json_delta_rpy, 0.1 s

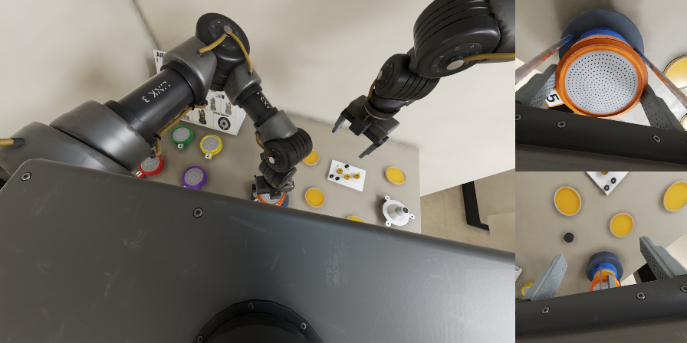R 440 -200 318, 0 0 -100, -69 -73 0, 98. L 292 -3 143, 0 0 -100, 30 -96 0, 105. Base. Camera 108 11 749, 39 8 -92, 20 -98 0

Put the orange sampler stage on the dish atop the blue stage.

{"left": {"position": {"x": 0.3, "y": -0.2, "z": -10.7}, "grip": 0.86}}
